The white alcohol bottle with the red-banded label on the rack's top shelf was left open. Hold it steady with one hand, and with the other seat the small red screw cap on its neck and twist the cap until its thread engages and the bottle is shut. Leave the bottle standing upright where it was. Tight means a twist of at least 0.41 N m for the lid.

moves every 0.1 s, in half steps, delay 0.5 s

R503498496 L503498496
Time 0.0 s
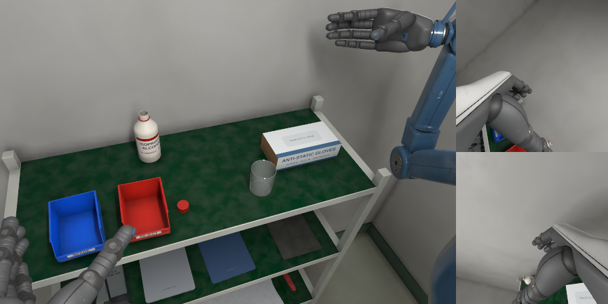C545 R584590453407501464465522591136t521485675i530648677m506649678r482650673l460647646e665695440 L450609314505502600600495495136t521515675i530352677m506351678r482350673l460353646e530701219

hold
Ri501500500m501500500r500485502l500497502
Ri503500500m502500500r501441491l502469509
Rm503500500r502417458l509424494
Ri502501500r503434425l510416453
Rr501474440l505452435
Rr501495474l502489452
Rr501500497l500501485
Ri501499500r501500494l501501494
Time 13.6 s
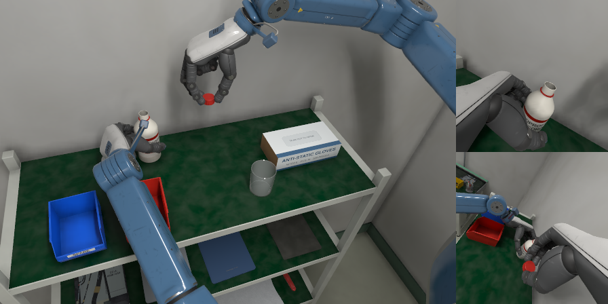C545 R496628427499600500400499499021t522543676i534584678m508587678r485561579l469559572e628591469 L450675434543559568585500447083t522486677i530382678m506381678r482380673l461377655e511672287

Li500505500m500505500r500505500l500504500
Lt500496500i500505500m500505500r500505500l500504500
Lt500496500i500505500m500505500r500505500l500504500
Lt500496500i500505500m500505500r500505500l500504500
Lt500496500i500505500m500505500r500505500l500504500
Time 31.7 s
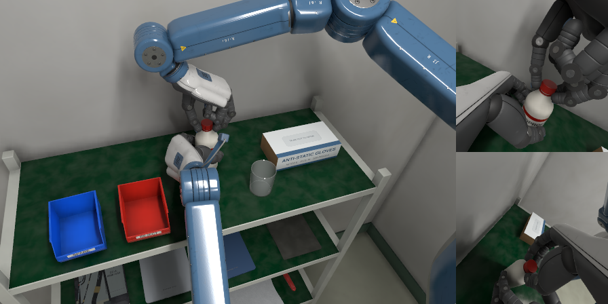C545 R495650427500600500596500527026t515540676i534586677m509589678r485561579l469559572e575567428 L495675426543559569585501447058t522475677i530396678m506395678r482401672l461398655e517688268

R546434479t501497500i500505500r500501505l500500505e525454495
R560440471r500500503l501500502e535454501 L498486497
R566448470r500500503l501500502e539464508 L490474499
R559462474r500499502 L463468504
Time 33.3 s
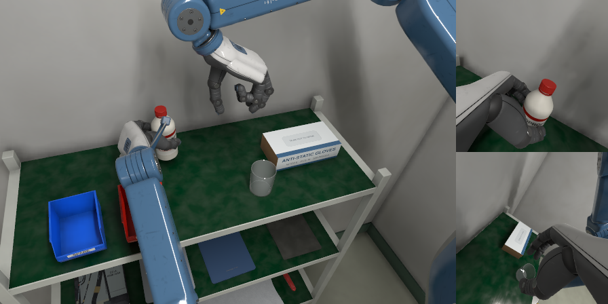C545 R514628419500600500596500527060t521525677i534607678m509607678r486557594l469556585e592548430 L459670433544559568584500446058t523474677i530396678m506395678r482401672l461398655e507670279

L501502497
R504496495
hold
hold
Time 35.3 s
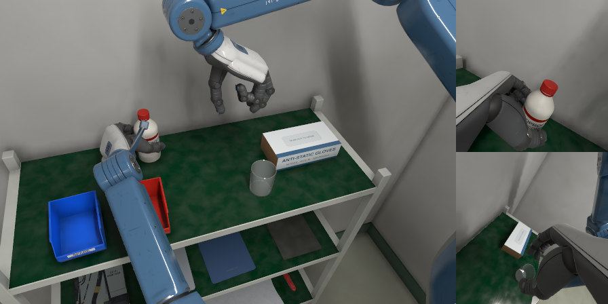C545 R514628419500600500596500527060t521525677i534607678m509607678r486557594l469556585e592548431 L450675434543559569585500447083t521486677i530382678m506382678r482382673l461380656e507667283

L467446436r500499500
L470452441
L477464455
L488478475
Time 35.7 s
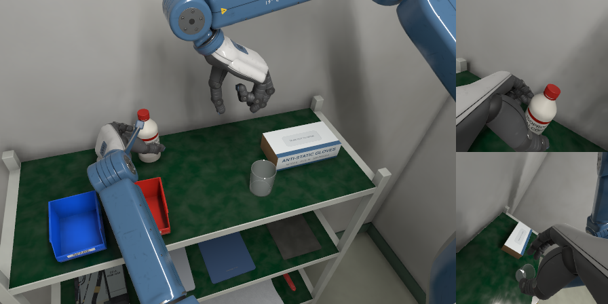C545 R514628419500600500596500527060t521525677i534607678m509607678r486557594l469556585e592548431 L447670429542559569585501447107t521497677i530370678m506369678r482369672l461368653e505666279

hold
hold
hold
hold
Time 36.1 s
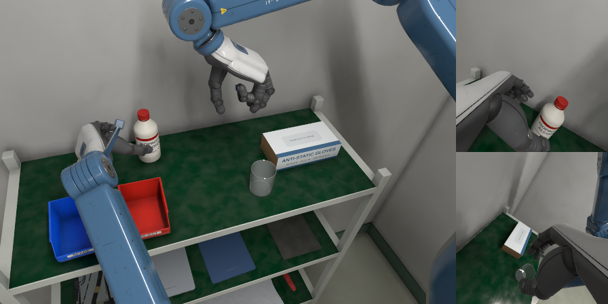C545 R514628419500600500596500527060t521525677i534607678m509607678r486557594l469556585e592548431 L440661418542559569585501448108t521498677i530369678m506369678r482368672l461367653e501663272

hold
hold
L504496495
hold
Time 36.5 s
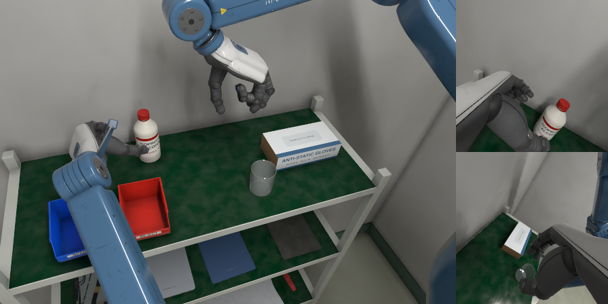C545 R514628419500600500596500527060t521525677i534607678m509607678r486557594l469556585e592548431 L440660417543559569585500447108t521498677i530369678m506369678r482368672l461367653e501663272

hold
hold
hold
hold
hold
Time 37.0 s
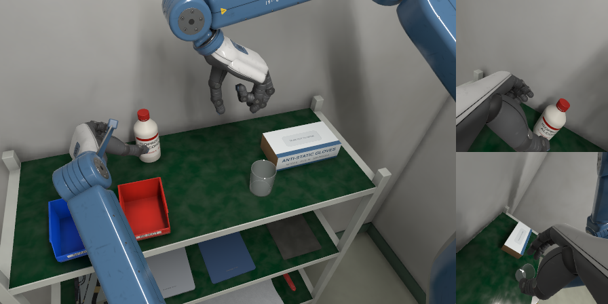C545 R514628419500600500596500527060t521525677i534607678m509607678r486557594l469556585e592548431 L440660417543559569585500447108t521498677i530369678m506369678r482368672l461367653e501663272

hold
hold
hold
hold
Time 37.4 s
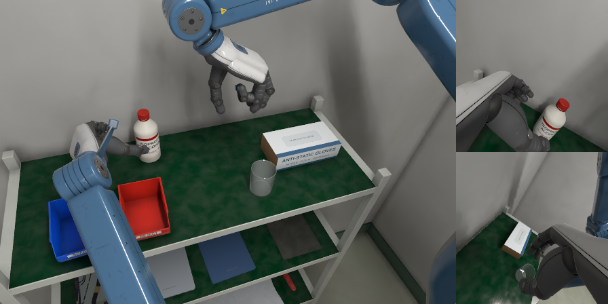C545 R514628419500600500596500527060t521525677i534607678m509607678r486557594l469556585e592548431 L440660417543559569585500447108t521498677i530369678m506369678r482368672l461367653e501663272

hold
hold
hold
hold
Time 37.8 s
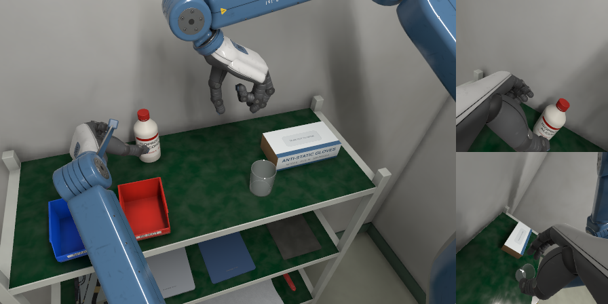C545 R514628419500600500596500527060t521525677i534607678m509607678r486557594l469556585e592548431 L440660417543559569585500447108t521498677i530369678m506369678r482368672l461367653e501663272

done
